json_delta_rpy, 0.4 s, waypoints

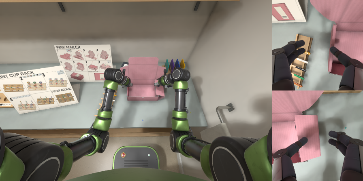R 580 -203 107, 36 -13 -92, 0 -99 14, 55, tips 0 -35 141, 12 37 142, -12 36 142. L 583 105 106, 38 22 -90, 0 -97 -24, 66, tips 0 42 141, 12 -41 143, -12 -41 143. Base. Head 0 58. Camera 103 0 800, 53 0 -85, 0 -100 0

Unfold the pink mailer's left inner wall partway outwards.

{"right": {"position": {"x": 2.3, "y": -1.6, "z": -16.4}, "rotation": {"roll": 24.2, "pitch": 2.1, "yaw": 1.0}, "grip": 0.37, "thumb": {"thumb_x": 0.0, "thumb_y": 9.2, "thumb_z": -4.0}, "index": {"index_x": 0.0, "index_y": -7.7, "index_z": -2.4}, "middle": {"middle_x": 0.0, "middle_y": -7.2, "middle_z": -2.4}}, "left": {"position": {"x": -1.6, "y": -0.9, "z": -21.5}, "rotation": {"roll": 0.0, "pitch": 0.0, "yaw": -0.3}, "thumb": {"thumb_x": 0.0, "thumb_y": 0.1, "thumb_z": 0.0}, "index": {"index_x": 0.0, "index_y": 0.1, "index_z": 0.4}, "middle": {"middle_x": 0.0, "middle_y": -0.1, "middle_z": 0.1}}, "base": {"forward": 0.5, "left": -0.5, "turn_left": 0.1}}
